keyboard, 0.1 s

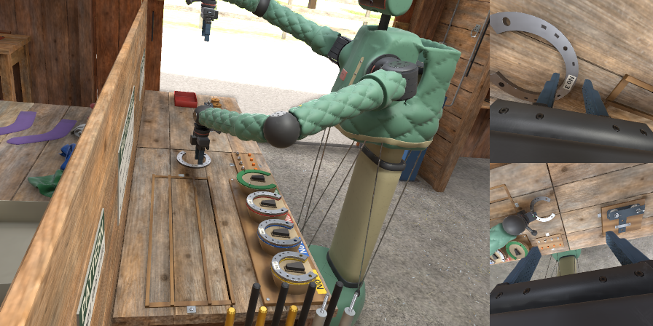R -135 294 1810, 0 100 0, -20 0 98, 110. L -89 784 1553, 0 100 -1, 36 0 -93, 40. Base. Camera 1664, 7 44 89, 99 -15 0

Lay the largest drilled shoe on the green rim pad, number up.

L> a1 f4
